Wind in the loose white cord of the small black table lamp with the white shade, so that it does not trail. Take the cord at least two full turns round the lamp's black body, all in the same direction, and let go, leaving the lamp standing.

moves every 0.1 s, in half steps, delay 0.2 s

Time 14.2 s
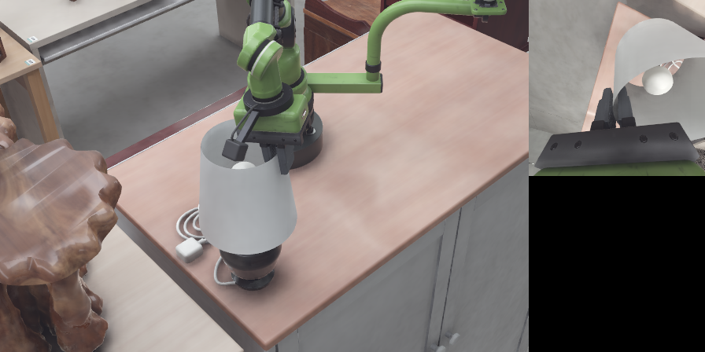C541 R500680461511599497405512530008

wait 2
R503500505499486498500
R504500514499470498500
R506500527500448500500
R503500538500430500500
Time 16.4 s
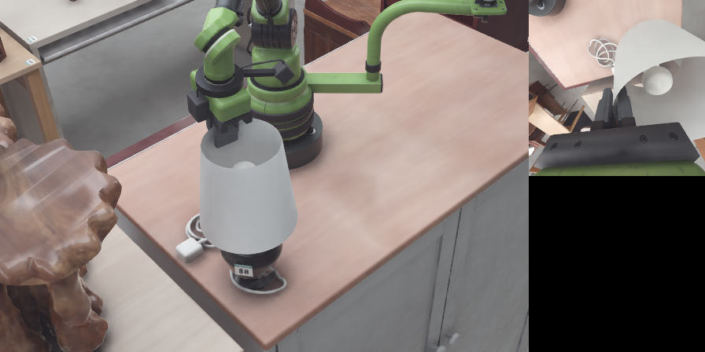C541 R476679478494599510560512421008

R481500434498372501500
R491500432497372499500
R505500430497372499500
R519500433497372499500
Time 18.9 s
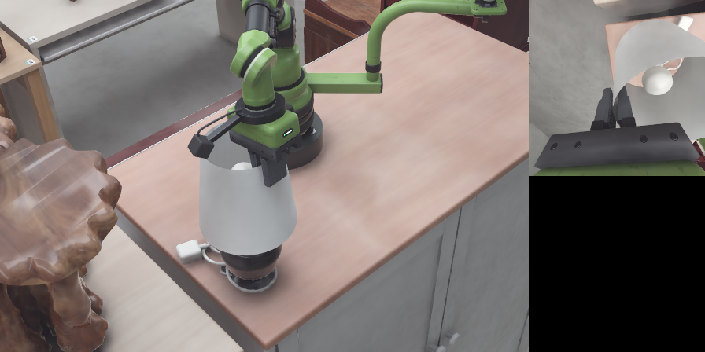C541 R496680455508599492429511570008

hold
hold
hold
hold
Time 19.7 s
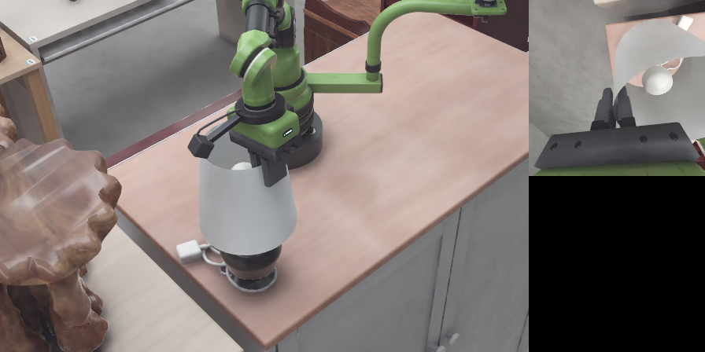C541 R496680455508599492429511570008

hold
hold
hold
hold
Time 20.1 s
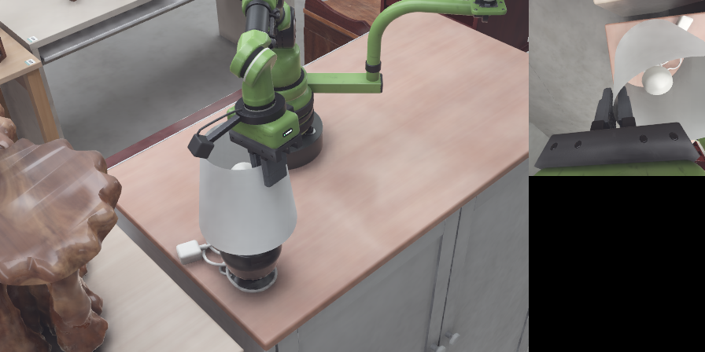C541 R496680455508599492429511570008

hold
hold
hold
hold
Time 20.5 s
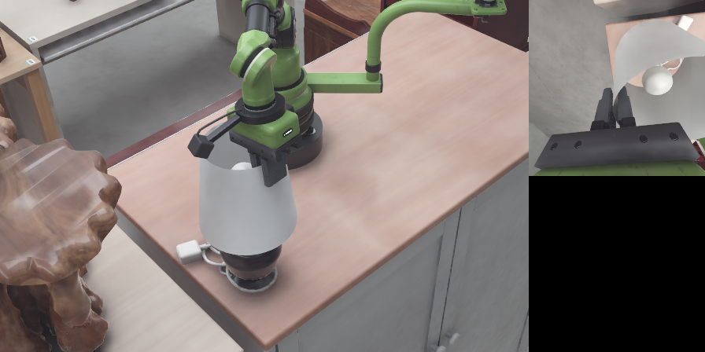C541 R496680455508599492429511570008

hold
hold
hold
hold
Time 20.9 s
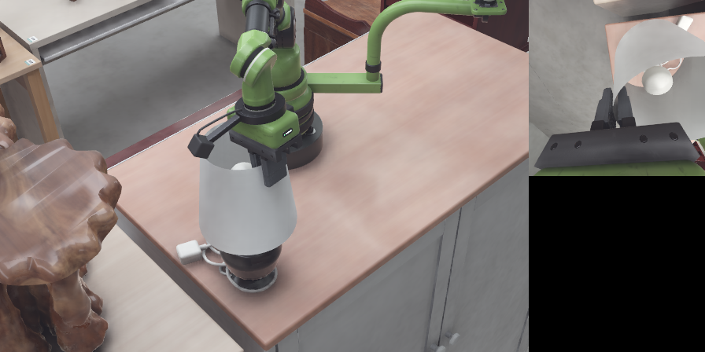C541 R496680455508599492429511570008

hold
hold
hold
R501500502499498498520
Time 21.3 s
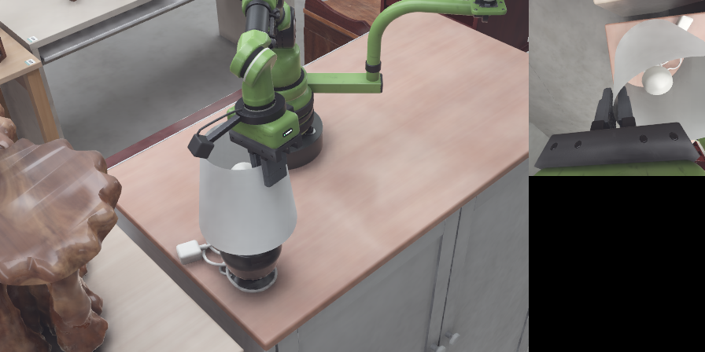C541 R496680455508599492429511570008

hold
hold
R500500500
R495498496502510499500
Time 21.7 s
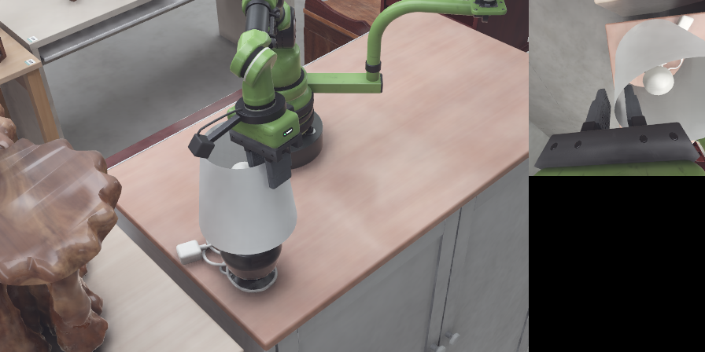C541 R496680455508599491429512569028

R485496488502536499500
R470494479500568500500
R453492476500600500500
R440490477500622500500
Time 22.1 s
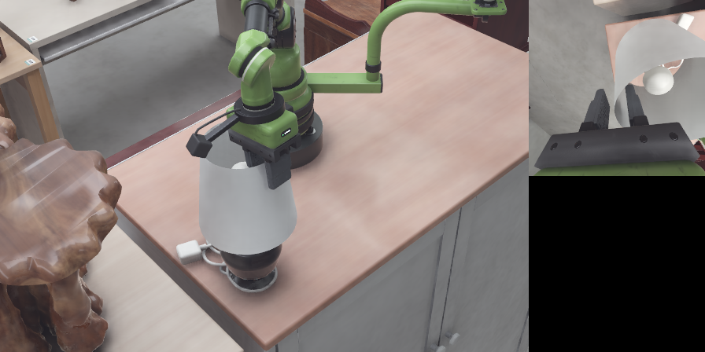C541 R495679454508599491433512574028

R429488486500636500500
R425490499500640500500
R426494515500642500500
R430498529500644500500
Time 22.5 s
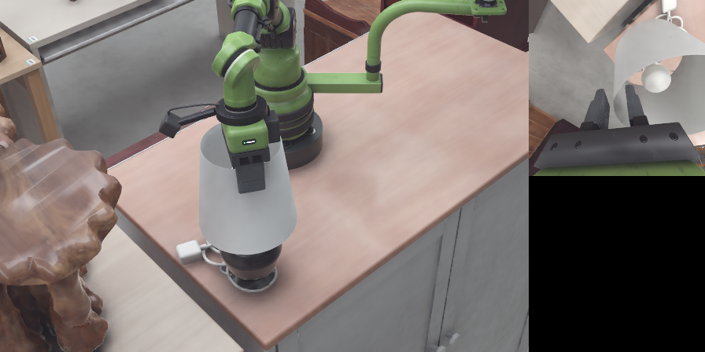C541 R485677451500599488500512599028

R439500542500644500500
R448500553500644500500
R459500562501644502500
R474500570501644502500
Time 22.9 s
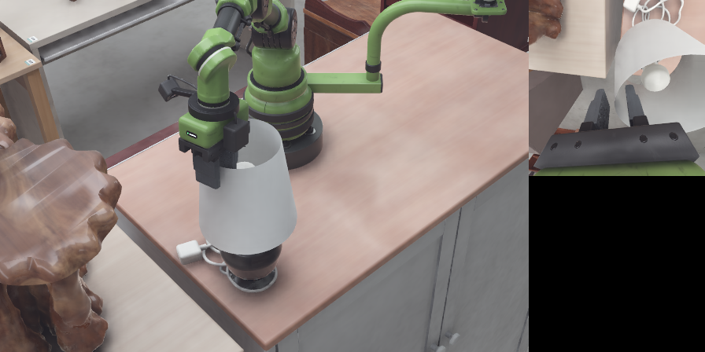C541 R475677454493599491565511575028

R489500574501644502500
R506500575500642500500
R521500572500642500500
R535500568500644500500
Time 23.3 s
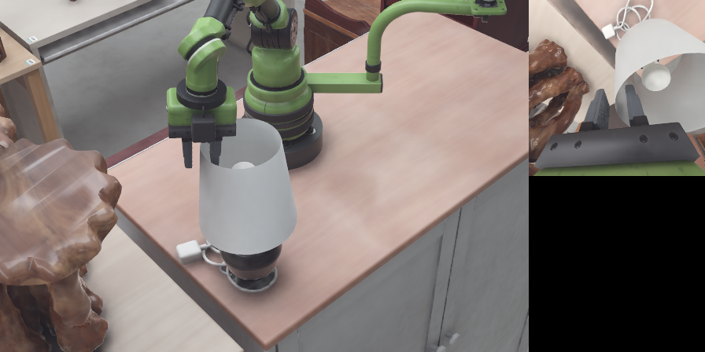C541 R469677465488599499599512504028

R548500559502644499500
R558500548502644499500
R566500536502644499500
R572500522500644500500
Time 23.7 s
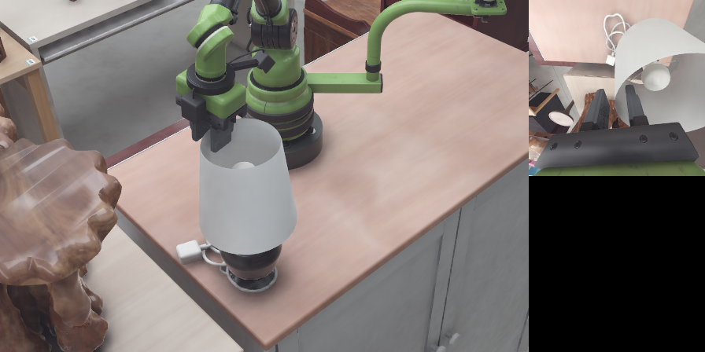C541 R474677477491599508571511430028

R575500506500644500500
R576500491500644500500
R570500476501644497500
R564500463501644497500
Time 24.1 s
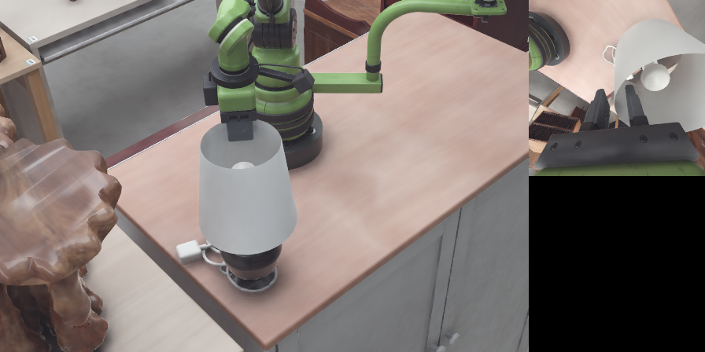C541 R485677481500599511497511401028

R556504450499644498500
R545506440500644500500
R530510433500642500500
R517510431499636498500
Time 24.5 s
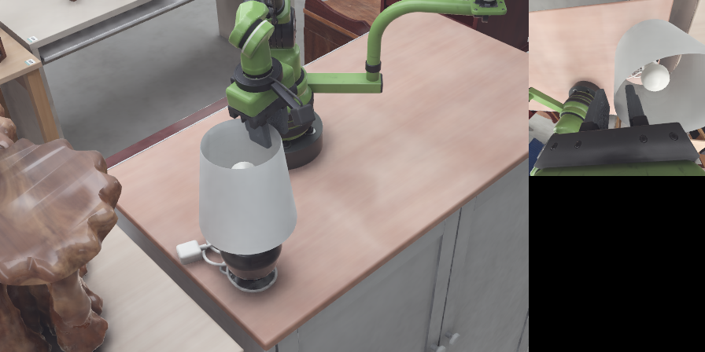C541 R496677476509599508426512434028

R505510437499620498500
R498508449497594499494
R496506469498558501500
R497504485498528501494
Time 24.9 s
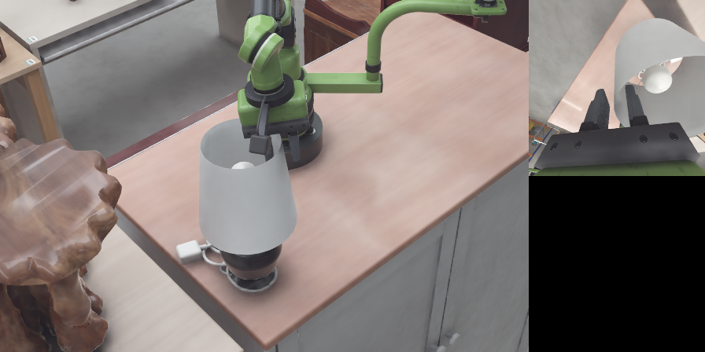C541 R500679465512599500401512505028

hold
R499500498500502500494
hold
R500498500500498500497
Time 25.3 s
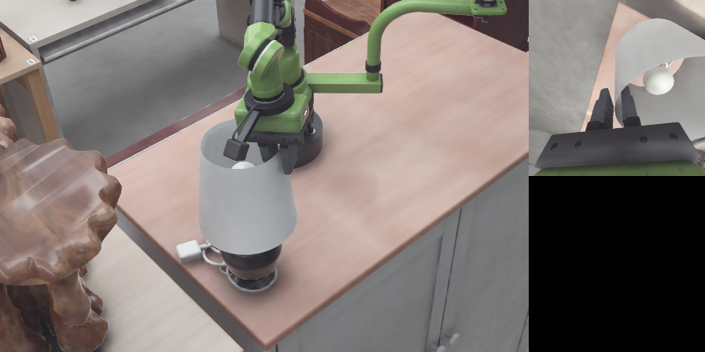C541 R500679461511599496405512530016

hold
hold
hold
R501500502500494500497
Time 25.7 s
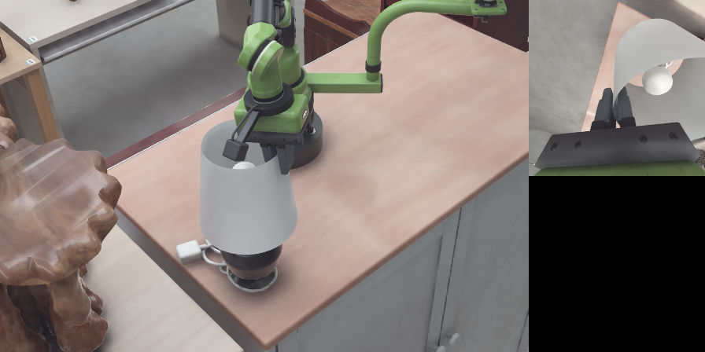C541 R500680461511599497405512530008

R503498508500482500504
R503498519500464500500
R504498531500444500500
R500500540500424500500
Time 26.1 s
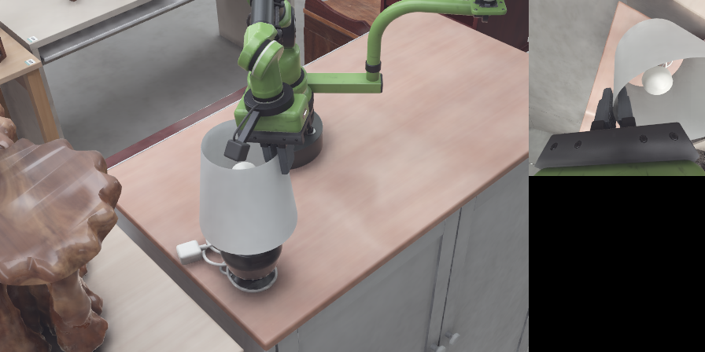C541 R500679462511599497404512527008

R494500549498404501500
R487500556500388500500
R476500559500378500500
R467500555500372500500
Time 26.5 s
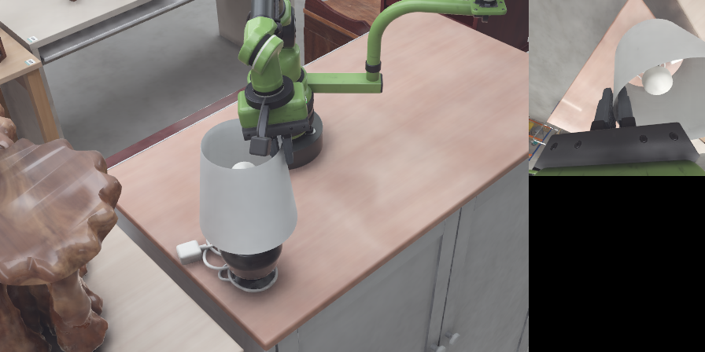C541 R500679468512599501401512489008

R456500550501370502500
R446500542499370503500
R440500532499370503500
R435500521498370501500
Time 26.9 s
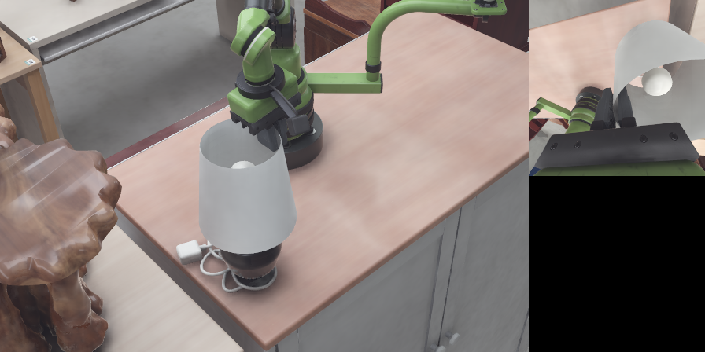C541 R495679477509599509431513429008

R431500507499368503500
R430500495497368502504
R433500481497368502500
R435502470497370502500
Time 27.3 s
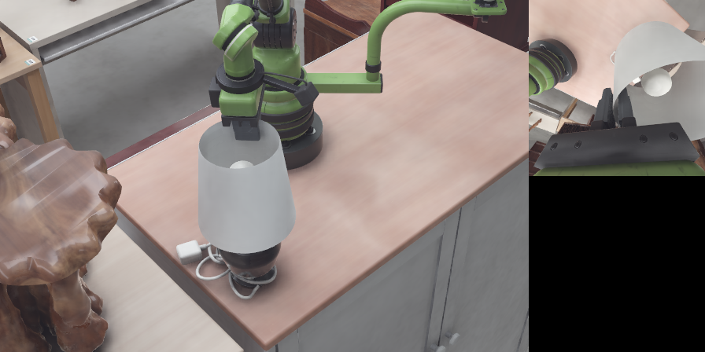C541 R485679481502599513496513401009

R442502459497370502500
R450502449496370501500
R459500441497370502500
R470502436496372501500
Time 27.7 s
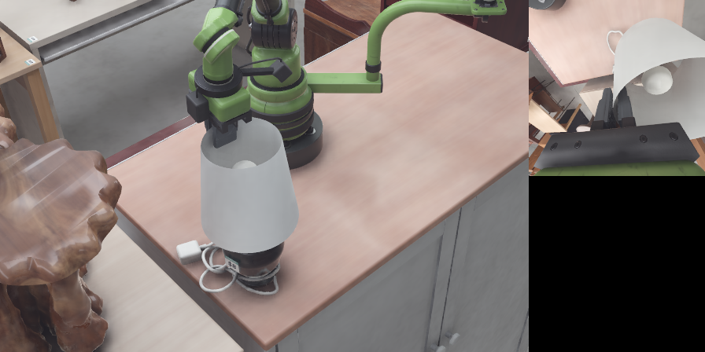C541 R475679478494599511564512424008

R484502432497372499500
R497502430499372498500
R510500431497372499500
R522500435497372499500
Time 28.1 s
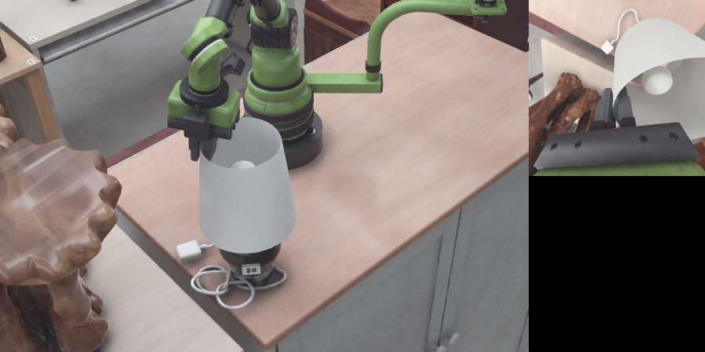C541 R470679468488599503598512486008

R533500440499372498500
R542500447499372498500
R550500456499372498500
R558498465497372499500
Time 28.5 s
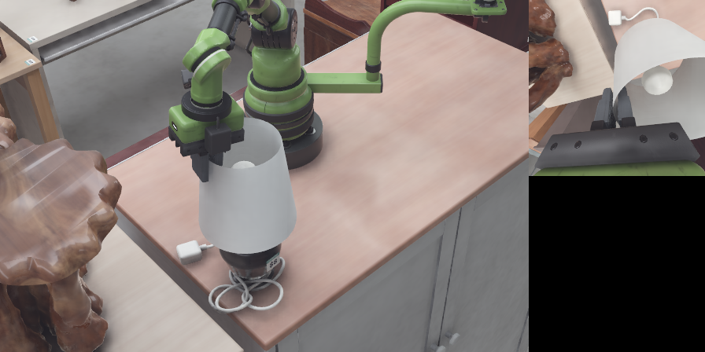C541 R472679458490599494582512556008

R563498476499372498500
R566500488499372498504
R565500501500374500500
R561500513500380500500
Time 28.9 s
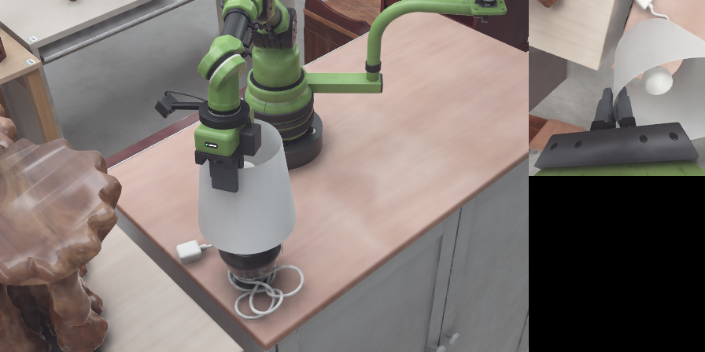C541 R481679451497599488524512596008

R552498518500392500500
R542500520501408502500
R531498518498428501500
R523498516500448500500
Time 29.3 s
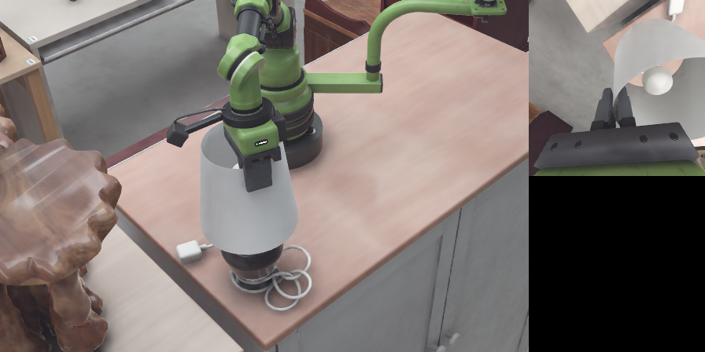C541 R492679452506599490458512590008

R510500512500470500500
hold
hold
hold
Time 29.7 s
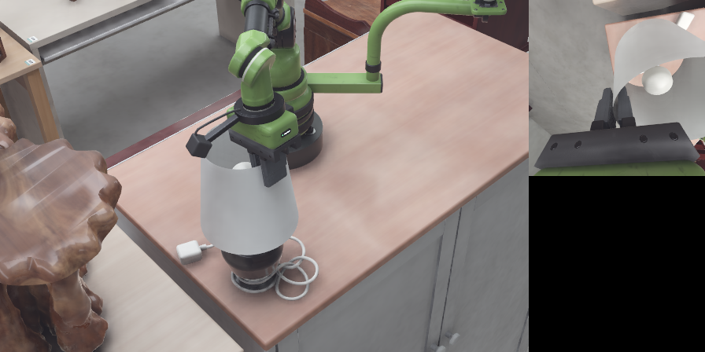C541 R496679455509599492431512571008

hold
hold
hold
hold
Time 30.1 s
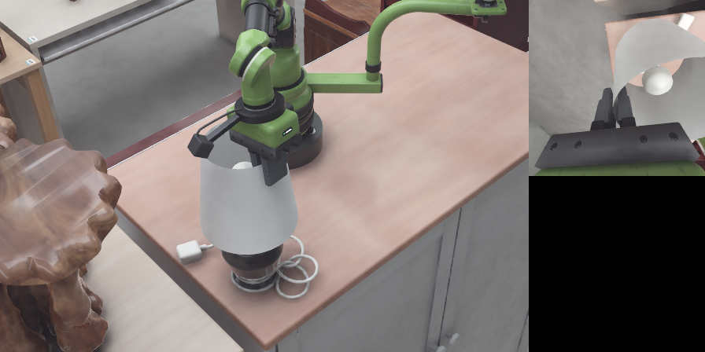C541 R496679455509599492429512570008

hold
hold
hold
hold
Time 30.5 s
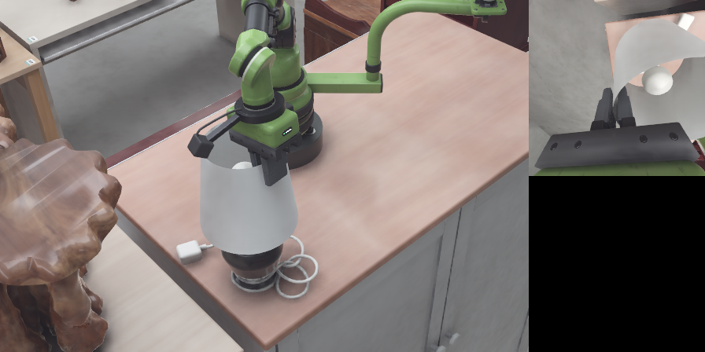C541 R496679455509599492429512570008

hold
hold
hold
hold
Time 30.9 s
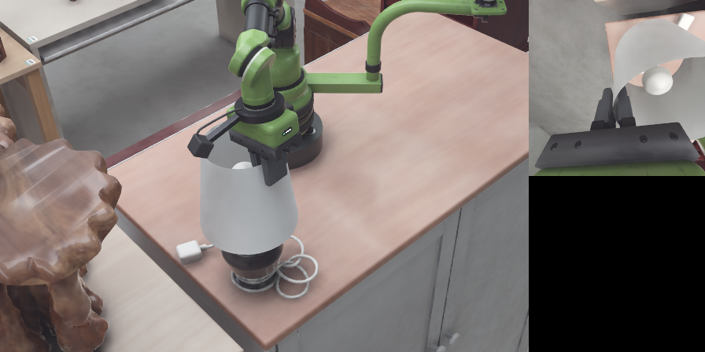C541 R496679455509599492429512570008

hold
hold
hold
hold
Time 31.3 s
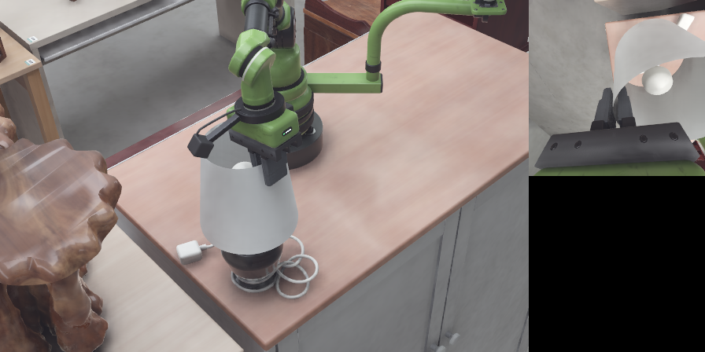C541 R496679455509599492429512570008

hold
hold
hold
hold
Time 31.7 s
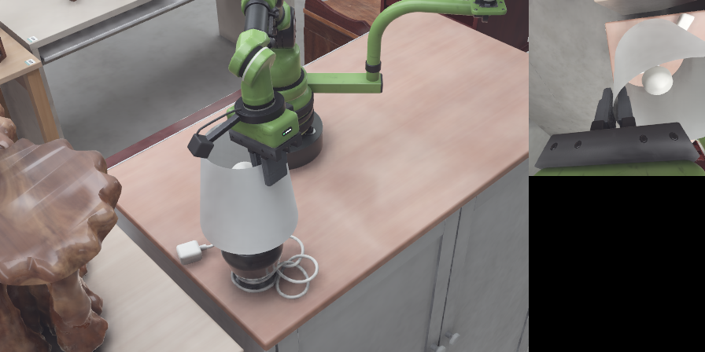C541 R496679455509599492429512570008

hold
hold
R499498498498498501520
hold
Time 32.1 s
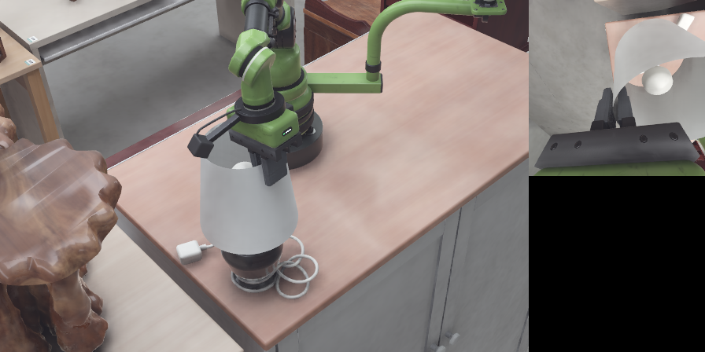C541 R496679455509599492429512570008

hold
hold
R497500495500512500500
R487496487500536500500
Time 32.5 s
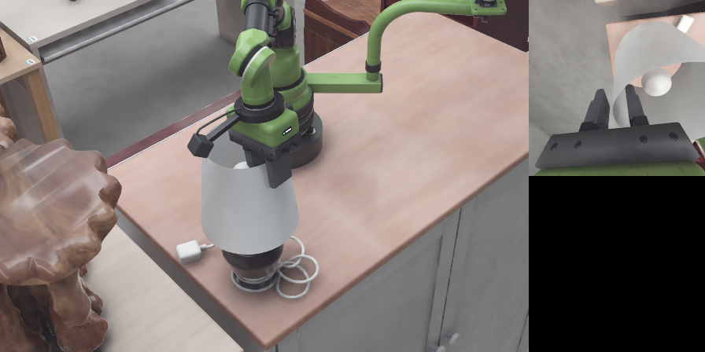C541 R496679455509599491429512569028

R471492481500568500500
R453488476502598499500
R441488479502620499500
R431490485500630500500
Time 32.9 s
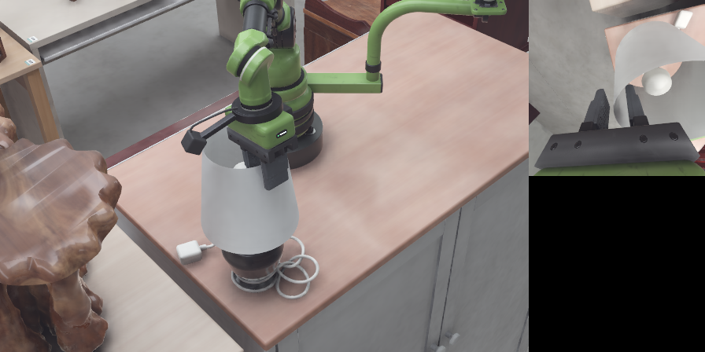C541 R494679453507599490441512580028

R430494498500636500500
R429498512500638500500
R433500525500638500500
R439500538500638500500
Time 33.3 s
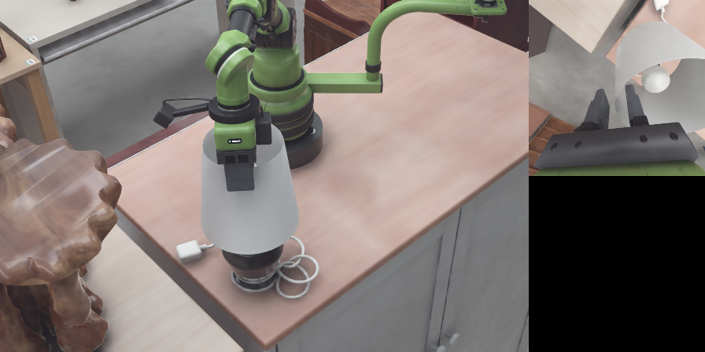C541 R484677451499599488508512599028

R448500548500638500500
R458500561500638500500
R471500566501638502500
R485500572501638502500
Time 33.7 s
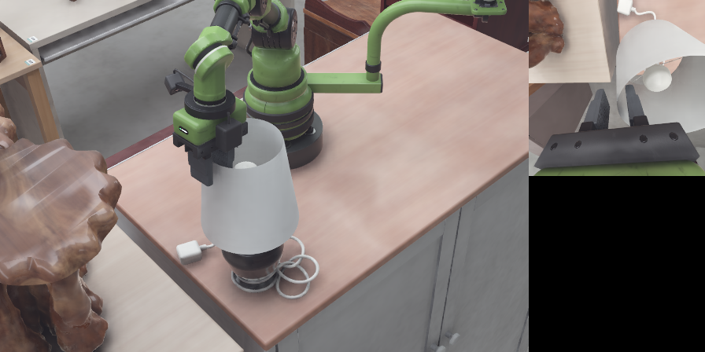C541 R472677457491599493582511556028

R499500572500638500500
R512500571500638500500
R527500568500640500500
R540500562502640499500
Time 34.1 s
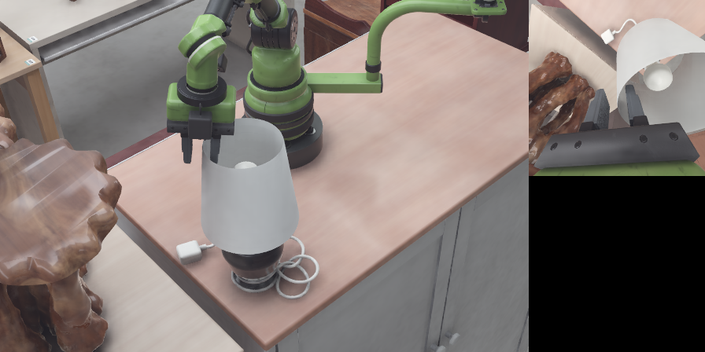C541 R469677467488599501599512492028

R553504552502638499500
R559508540502638499500
R562512529502630499500
R557512518500612500500
